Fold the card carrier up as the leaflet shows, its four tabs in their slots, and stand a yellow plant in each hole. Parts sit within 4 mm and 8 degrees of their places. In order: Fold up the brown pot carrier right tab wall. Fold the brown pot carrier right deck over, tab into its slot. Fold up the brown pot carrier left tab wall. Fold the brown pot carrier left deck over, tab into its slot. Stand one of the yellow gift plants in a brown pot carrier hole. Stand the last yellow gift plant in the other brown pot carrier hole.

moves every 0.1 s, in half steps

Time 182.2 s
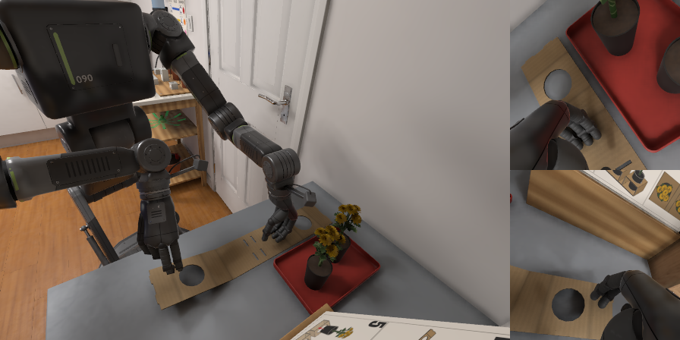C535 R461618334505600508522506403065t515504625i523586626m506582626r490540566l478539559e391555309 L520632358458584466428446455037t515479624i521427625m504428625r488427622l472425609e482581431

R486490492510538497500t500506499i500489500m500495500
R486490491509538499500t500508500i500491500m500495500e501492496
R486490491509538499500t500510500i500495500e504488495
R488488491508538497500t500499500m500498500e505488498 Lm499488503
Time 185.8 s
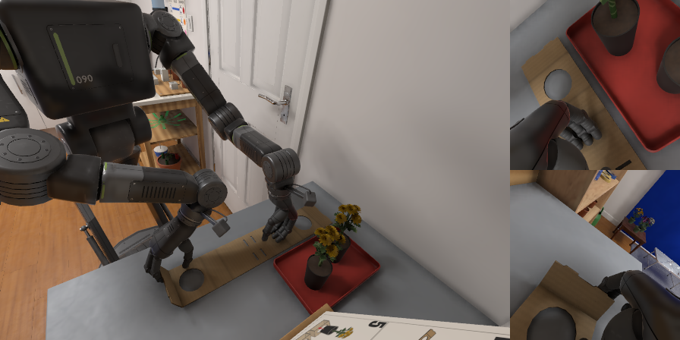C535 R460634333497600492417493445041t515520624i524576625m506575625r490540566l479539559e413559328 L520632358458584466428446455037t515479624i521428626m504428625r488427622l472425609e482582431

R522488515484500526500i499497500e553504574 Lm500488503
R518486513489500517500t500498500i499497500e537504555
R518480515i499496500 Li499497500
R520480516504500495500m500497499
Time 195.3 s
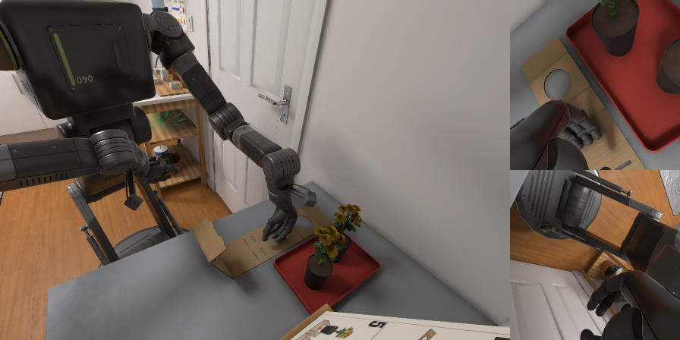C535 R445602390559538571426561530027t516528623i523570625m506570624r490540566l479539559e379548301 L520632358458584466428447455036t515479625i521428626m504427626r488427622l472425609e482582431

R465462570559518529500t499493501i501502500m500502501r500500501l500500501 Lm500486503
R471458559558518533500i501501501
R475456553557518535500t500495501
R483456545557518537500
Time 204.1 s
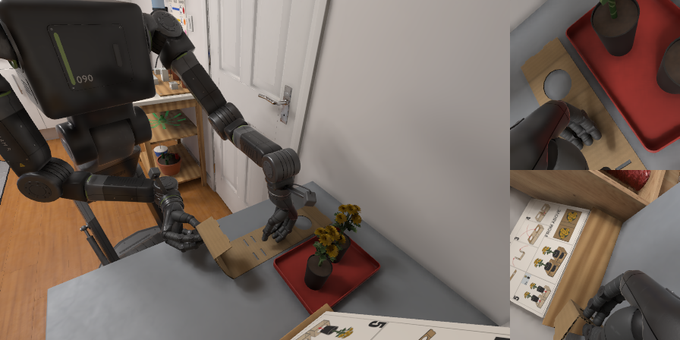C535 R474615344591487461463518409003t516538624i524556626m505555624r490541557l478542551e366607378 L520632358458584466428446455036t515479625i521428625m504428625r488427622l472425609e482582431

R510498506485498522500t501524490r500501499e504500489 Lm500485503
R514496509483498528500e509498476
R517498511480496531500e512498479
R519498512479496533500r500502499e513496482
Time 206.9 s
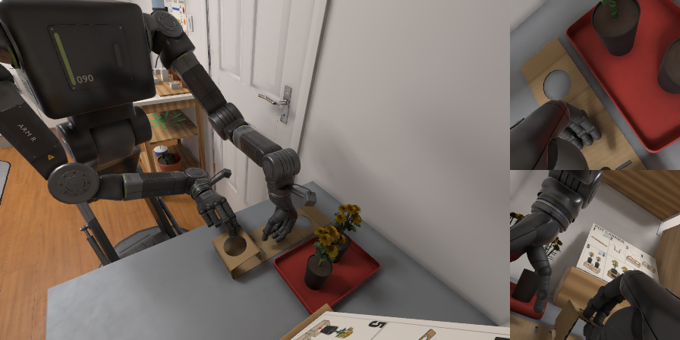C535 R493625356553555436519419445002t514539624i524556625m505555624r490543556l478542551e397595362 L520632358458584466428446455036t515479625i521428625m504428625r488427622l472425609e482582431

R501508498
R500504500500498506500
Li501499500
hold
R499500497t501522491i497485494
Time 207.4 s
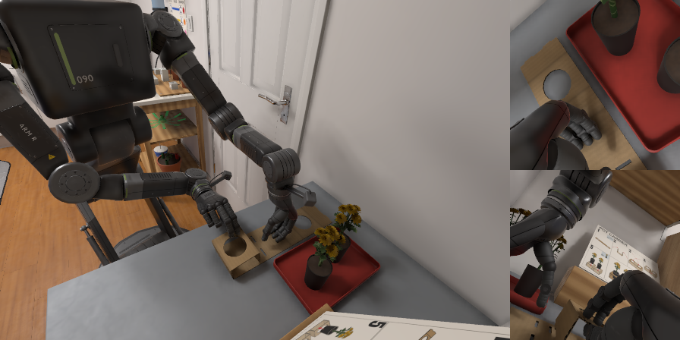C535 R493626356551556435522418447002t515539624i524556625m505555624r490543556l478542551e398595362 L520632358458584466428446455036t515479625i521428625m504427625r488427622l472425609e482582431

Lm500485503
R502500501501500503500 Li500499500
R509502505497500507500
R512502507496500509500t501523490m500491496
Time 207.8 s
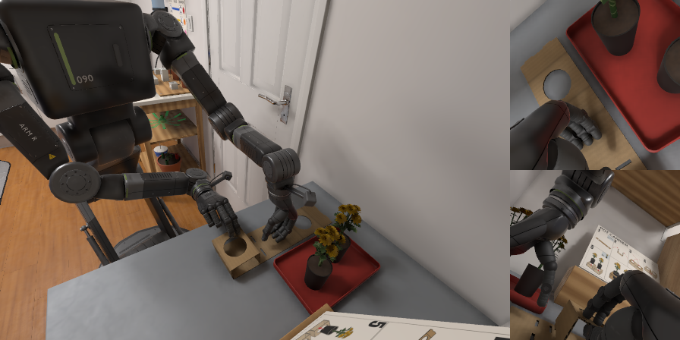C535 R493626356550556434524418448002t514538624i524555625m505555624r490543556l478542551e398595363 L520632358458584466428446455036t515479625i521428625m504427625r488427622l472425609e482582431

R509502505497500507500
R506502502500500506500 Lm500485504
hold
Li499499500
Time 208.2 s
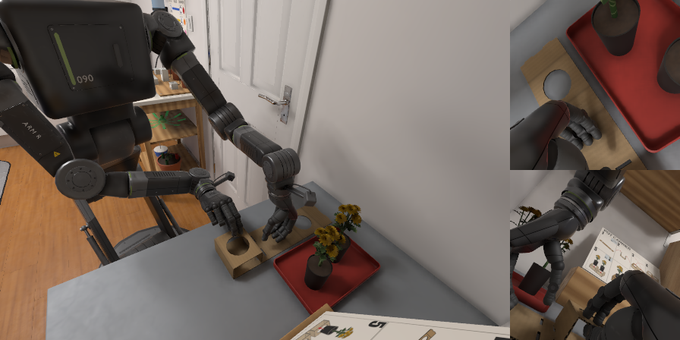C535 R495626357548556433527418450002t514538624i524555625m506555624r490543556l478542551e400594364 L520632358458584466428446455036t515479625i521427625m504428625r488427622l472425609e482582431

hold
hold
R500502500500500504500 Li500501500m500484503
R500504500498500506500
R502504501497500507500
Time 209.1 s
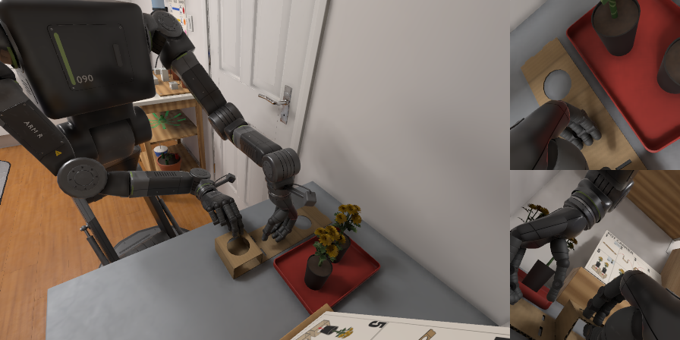C535 R495627357545556431531417453002t514538624i524556626m506555624r490543556l478542551e401594365 L520632358458584466428446455036t515479625i521428625m504427625r488427622l472425609e482582431

Ri496484493
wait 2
Rt501512496i499492497m500495498
Rt501500500i501500500m500499500
Rt500499500i501501500m500501500
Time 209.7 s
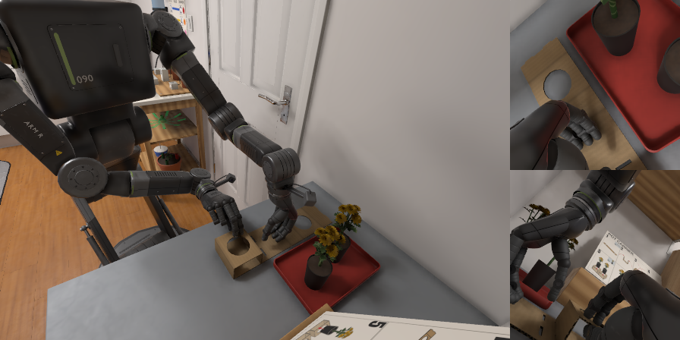C535 R495627357545556430532417454005t514537624i523557626m506556625r490543556l478542551e401594365 L520632358458584466428446455036t515479625i521428625m504427625r488427622l472425609e482582431

Rt500499500i501501500m500502500
Rt500499500i500502500m500502500
Rt500498500i500502500m500503500
Rt501491500i500509499m500509500r500499504l500499503
Rt501486500i500516499m500517500
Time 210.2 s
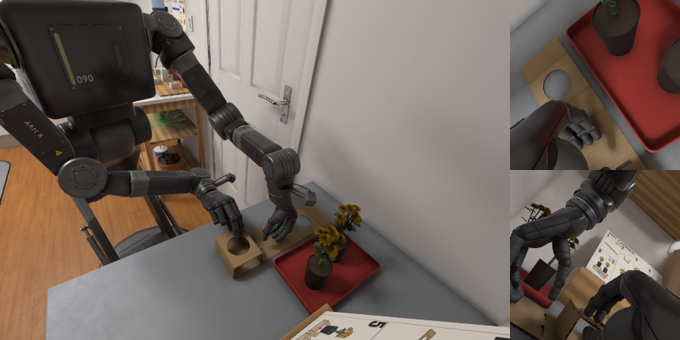C535 R495628357544557431532418453012t514534624i523561626m506561625r490543556l478541551e401594365 L520632358458584466428446455036t515479625i521428625m504428625r488427622l472425609e482582431

Rt501487500i500516499r500498507l501498506
Ri500508500m501507500l500499504
Ri500501500r500500503l500500503
Ri501498500r500500502l500500502
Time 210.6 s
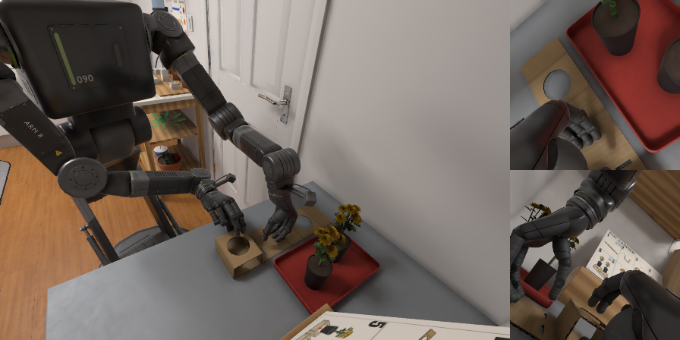C535 R495628357544557431532418453038t515521624i523575625m506574625r490541563l478540557e401594365 L520632358458584466428446455036t515479625i521428625m504428625r488427622l472425609e482582431

R496498505r500500502
R490496515e500500500
R478494530r500500502l500500501 L495504502
R466492543r500499501 L495488502
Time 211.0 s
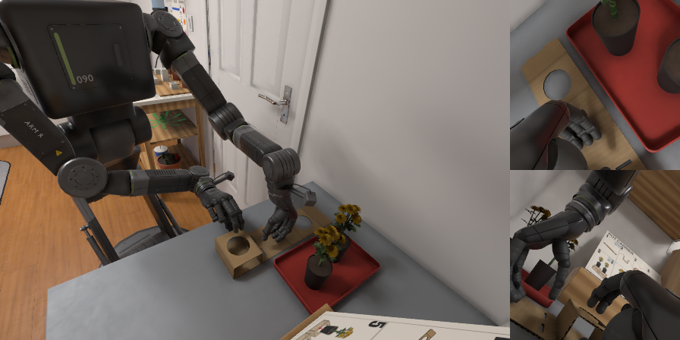C535 R493627360545557431532418453038t515521624i524574625m507574625r490541565l478540558e400594365 L520632358458584466429446455037t515479625i521428625m504426626r488427622l472425609e482582431

R452482542 L497464503m500486502e515492510
R439462526l501500501 L499440502e527480514
R445460509 L497438501m500505499e524480509
R468476500 L496462499m500512498e512488502
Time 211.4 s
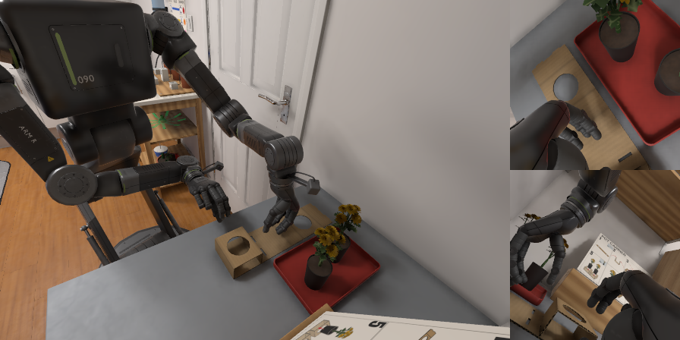C535 R483621366545557431532418453038t515521624i524573625m507574625r490540566l479540559e393597362 L520623359458584466429446455043t515479625i521428625m504414628r488427622l472425609e485579433

Lm500513498
L498498499m500508498
hold
Li500499500
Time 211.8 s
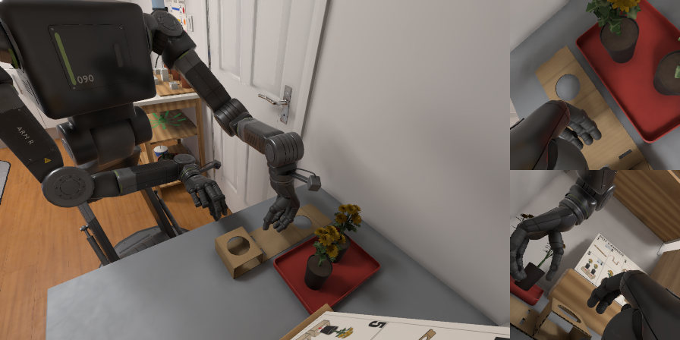C535 R482621366544557431532418453038t515521624i524573625m507574625r490540566l479540560e393598362 L520622358457584466429446455037t515479625i521428625m504427626r488427622l472425609e486579433

Lt500504500i500495501m500505498r500501500
Lt500514501i498484502m500517487r500513493l501506499
Lt500525500i496474500m501528467r502530475l504524490
Lt500528498i495475498m502523458r502531455l506534472
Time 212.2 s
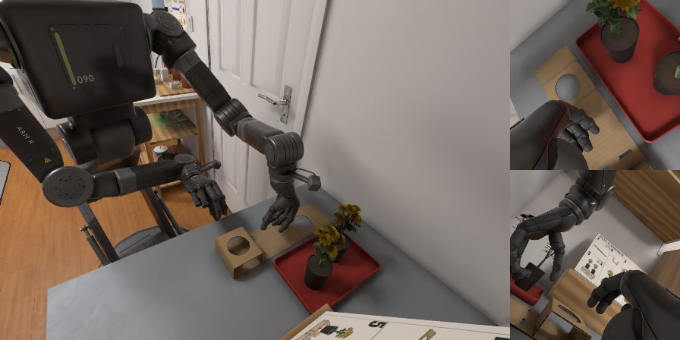C535 R482621366544557431532418453038t515521624i524573625m507574625r490540566l479540560e393598362 L520622358457584466429446455048t515491626i519412627m504445611r487442613l474434607e486579433

Lt500521497i496482496m502511465r503517458l506529458
Lm501502481r501505473l502513464
Lm500500492l501502481
Li500499500r500500498
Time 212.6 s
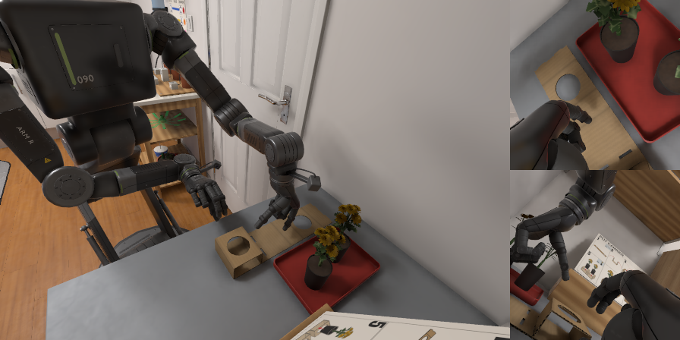C535 R482621366544557431532418453038t515521624i524573625m507574625r490540566l479540560e393598362 L520622358457584466429446455072t515512623i515395623m506456575r490461570l479462564e486579433

Lr500499496l500499496
Lr500500498l500500498
Lr500500498l500500498
Lr500500498l500500499
Lr500500499
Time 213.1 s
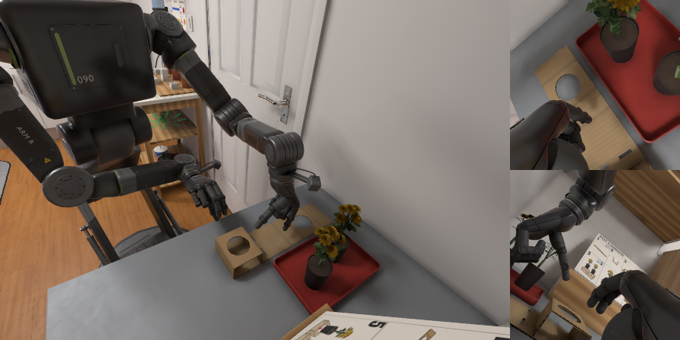C535 R482621366544557431532418453038t515521624i524573625m507574625r490540566l479540560e393598362 L520622358457584466429446455072t515512623i515395624m506456574r490460567l479461560e486579433

Lt500498501r500499499
R496498499500496500500t500503499i499500500 L502496505500510496500t500488502i500505502
R495500496502492501500t501511498i499496500m500496499r500501498l500500499 L509494514500524489500t501484501i500511502
R495500492502488501500t500503500i500499500m500499500r500501500l500499500 L514494520499534485500t501486499i500512502
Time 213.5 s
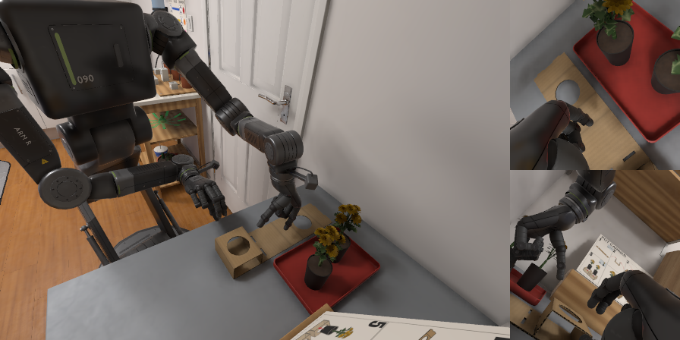C535 R482621366546558433534418453031t516526623i523572625m507572624r490540565l479540559e392598360 L521621360458586470422449463055t515499624i515403626m506456574r490460566l478461560e487579435

R495500492502486501500t501510498i500495499m499495499r500500498l500500498 L517494524498538484500t500490494i500512497
R495502490501484503500t499494501i500501500m500501501r500500501l500500501 L515494523498538484500t500490487i500510492
R495502492501484503500 L517492524498538484500t500490485i500510487
R495502492502484501500i500502501 L515492523498536484500t501491488i501511485
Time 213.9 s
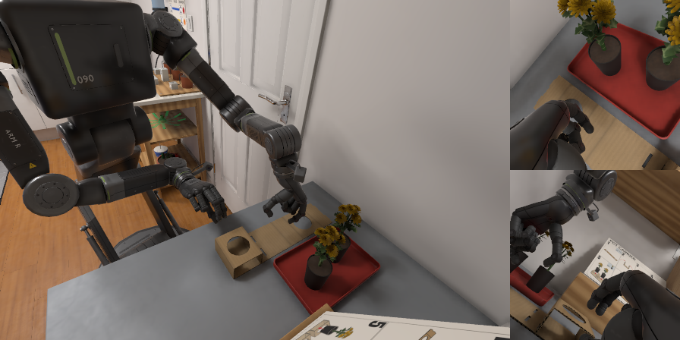C535 R482622364552559438540419456032t515525624i523571625m506571625r490540565l479539559e388598354 L524621365460589479412456483036t516487613i515416618m506456574r490459566l478461560e489579442

R495502492502486501500e488492465 L515492523498536484500i501510489
R495502492502486501500 L514492525498538484500i501509495
R495500492502486501500 L515494523498538484500t500494499i500502499
R495502490502484501500 L515494523498538484500t500499500i500501500
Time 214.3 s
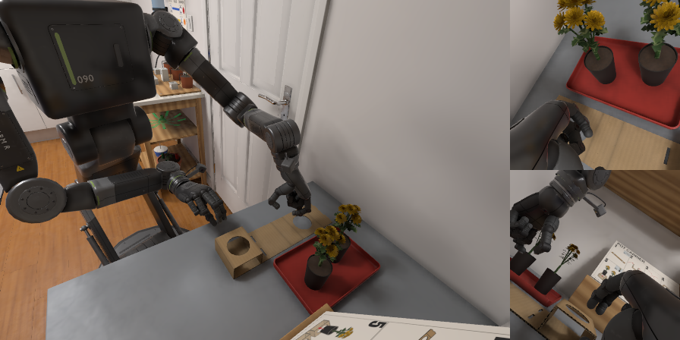C535 R481622363558560445545420460036t515522624i524572625m507572625r490541566l479539560e385596347 L528620370467593488406468511024t516480607i516427608m506456574r490459566l478461560e491579451

R495502492502484501500 L515494523498538484500t500492498i501506498m500500499r500500498l501500498
R495502492502484501500 L514494525498538484500t500500499i500502500m501500500r500501500l501500500
R495500492502486501500 L514494525498538484500t500497499i500504499l500500499
R495500490502486501500 L515494523498536484500t501490497i502511496m500500498r500500498l500499498e513486546
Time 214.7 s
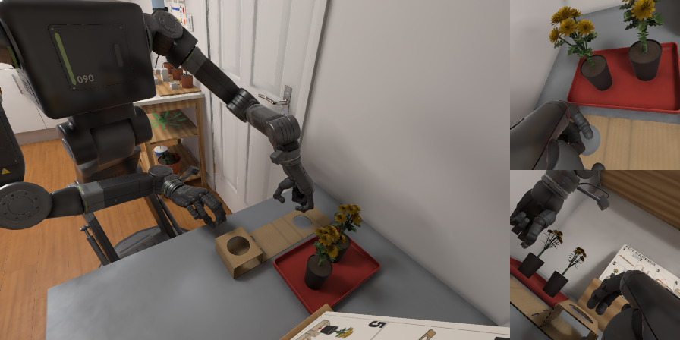C535 R481623362563561452550421464036t515522624i524572625m507572625r490541566l479539560e382595341 L532619375475597495409478536019t516477606i517431607m507456574r490460566l479461559e493578459

R495502490501486503500 L515494523498536484500t501500501i500499501m499500500r500499500l500499500
R496504488501484503500 L514496525498538484500i499496501l500500501
R498502489502484501500 L514498525498538484500t500506502m500500502r500500502
R499502487502486501500 L514498525498538484500
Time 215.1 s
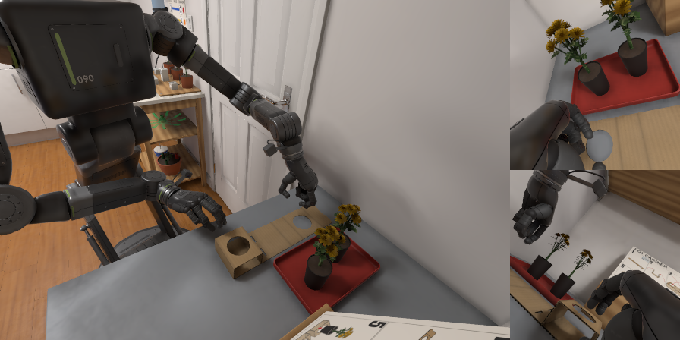C535 R481624360567563460554422469036t515522624i524572625m507572625r490541566l479539560e379592335 L536619380485599499420489559019t517477606i517429607m506456574r490460566l479461560e495575468

R498502489504486501500 L512500524498536484500
R499506485502486501500 L514504525498536482500
R503508480502486501500 L512510524499538485500
R508510473502488501500 L511534521499534487500
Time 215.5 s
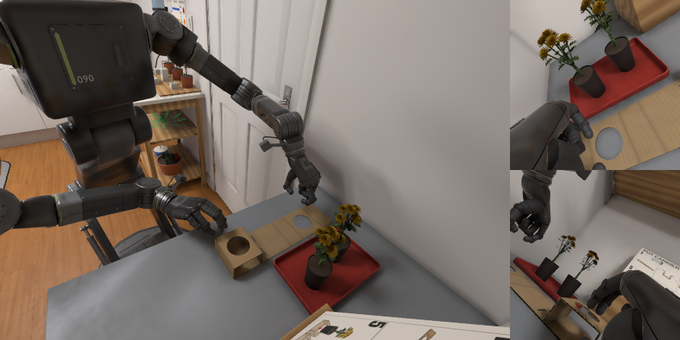C535 R482626357569564467558423473036t515522624i524572625m507572625r490541566l479539560e377590330 L539621385496600500437497578020t517477606i517429607m506456575r490460566l478461560e496573476

R514514469e505484481 L509564516498524489500
R512510475 L505566510498514493500
R507504488500498500500 L500536504
hold
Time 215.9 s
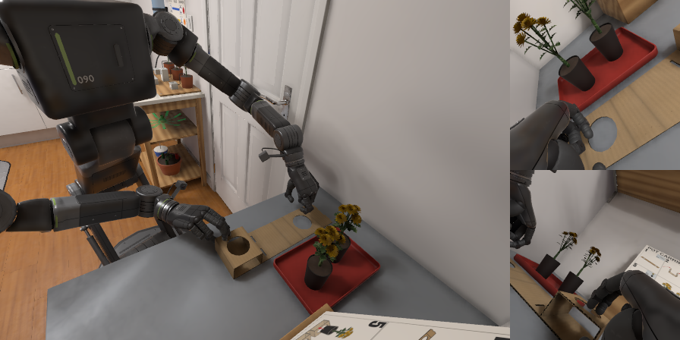C535 R484628353570564469559423474036t515522624i524572625m507572625r490541566l479539560e378588328 L541631387500600500444500583020t517477606i517429607m506456575r490460566l478461560e494575478

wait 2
R498498499
hold
R498498499
R496496499 L496496499
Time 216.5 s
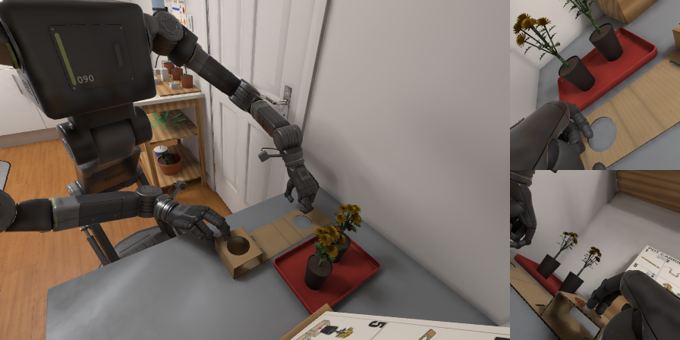C535 R484628353570564469559423474036t515522624i524572625m507572625r490541566l479539560e378587328 L541631387500600500444500583020t517477606i517429607m506456575r490460566l478461560e494575478

hold
hold
hold
R497508501 L500526500
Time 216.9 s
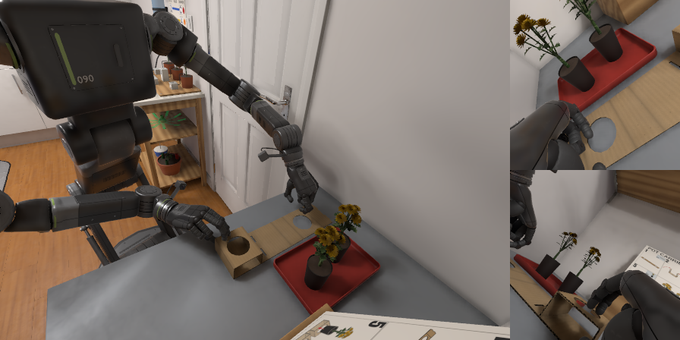C535 R484628353570564469559423474036t515522624i524572625m507572625r490541566l479539560e378587328 L541631387500600500444500583020t517477606i517429607m506456575r490460566l478461560e494575478

R497516501500502500500 L500550500
R497520501 L497550501
R498514499 L498526499
R498516499 L498514499
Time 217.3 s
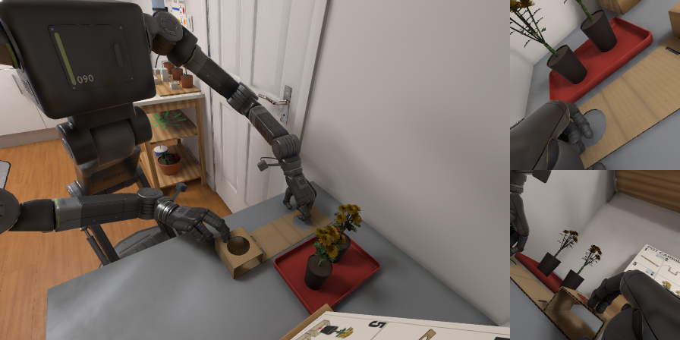C535 R484630353570563468558423474038t515522624i524573626m507575625r490541566l479539560e378589329 L541640387500600500444500583020t517477606i517429607m506456575r490460566l478461560e492577476

R498520499m500497500 L498512499
L501508498
Ri500497500m499495500
Ri500495500m499493500 Li500500501
Rm499492499
Ri500494499m500491499 Li500499501
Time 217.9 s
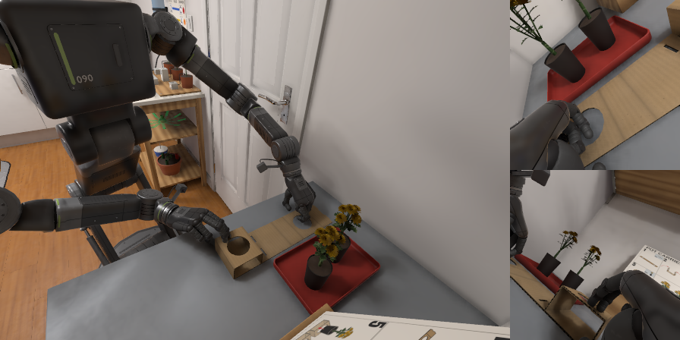C535 R484631353571562468557422474040t515521624i524575626m506577626r490541566l479539560e378589330 L540641387500600499444501583020t517478606i517430607m506456575r490460566l478461560e492578475

Ri500493499m500490499 Lt500495500i500504501
hold
Ri500493499m500489499 Li500505500
Li501505500
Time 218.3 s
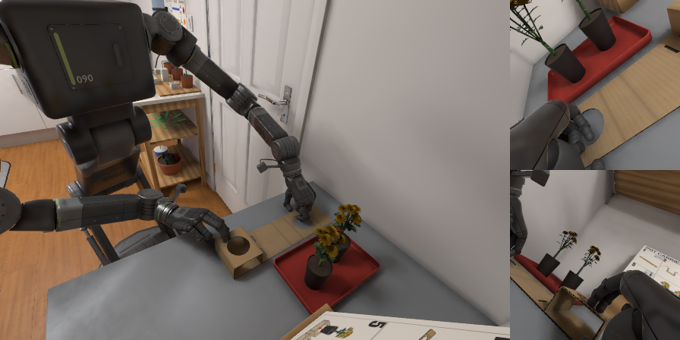C535 R484630353571562468557422474038t515521624i524574626m506575626r490541566l479539560e378589330 L541641387500600499444501583013t517473606i517434608m506456575r490460566l478461560e492578475

Ri500493499m500488498 Lt501498500i501505500
Li501505500
Ri499493498 Lt500497500i500504500
Rm499487497 Lt500497500i500504500
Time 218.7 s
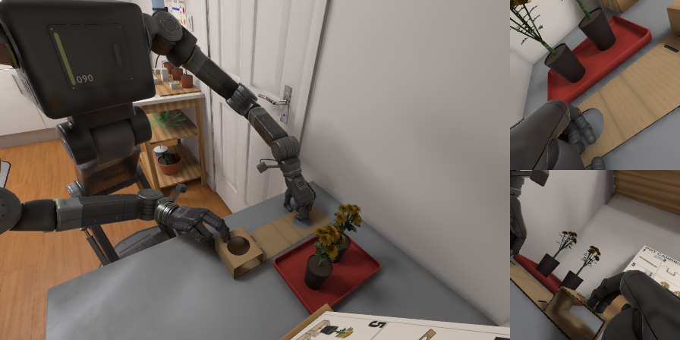C535 R484630353571562467557422474037t515521624i524573625m507575626r490541566l479539560e378589330 L540641387500600499444501583008t517470606i518438607m506456575r490460566l478461560e492578475

Ri499493498 Lt500496500i500499500
Ri499493499m499487497 L500502500t500499499i500502499
Lt501495497i501506497m500500497r500500497l500500498
Rm500486497 Lt501491495i502511495l501500497
Lt501490496i502511495m500500497
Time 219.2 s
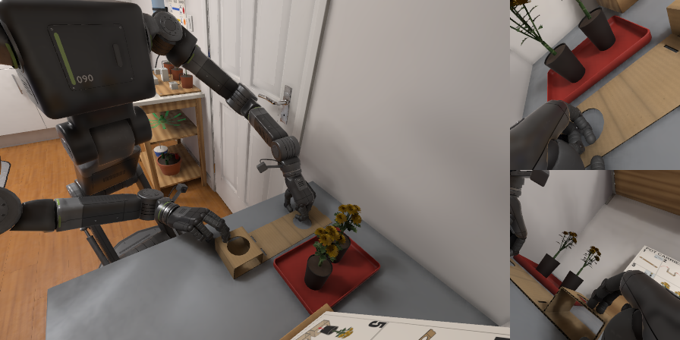C535 R484630353571562467557422474037t515521624i523572625m506574626r490541566l479539560e378589330 L540641387500600499444501583007t518469606i518438607m506456572r490460564l479461557e492578475

Lt501489495i502512494m500500497r500500497l501499497
Lm500500497
Ri500494500m499486497 Li502512494m500500497r500500497l500500498
Rm499485497 Lm500500497r500500497l500500498
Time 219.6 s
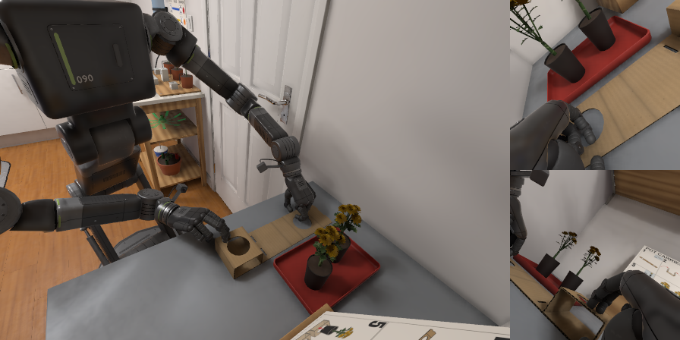C535 R484630353571562468557422474036t515521624i524572625m506574626r490541566l479539560e378589330 L540641387500600499444501583007t517469606i518438608m506456568r491460561l479460555e492578475

L500500500
Rm500485496 L500490500m500500497r500499497l500499498
L501480498
L500468496m500500497l500499498
